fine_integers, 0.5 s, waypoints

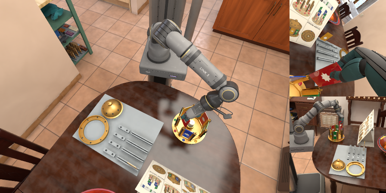R 479 206 245, -8 -12 -99, 57 -82 6, 0, tips 12 33 105, 17 45 106, 4 44 106. Base. Camera 776 93 918, -48 -13 -87, -22 97 -2
47857,20636,24545,29066,8961,-1684,0,1241,3315,10480,1703,4494,10583,370,4415,10576,0,0,0

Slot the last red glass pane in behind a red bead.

47694,20560,24089,28755,9018,-2389,0,1435,4081,10238,1673,3914,10380,369,4131,10359,2,0,0
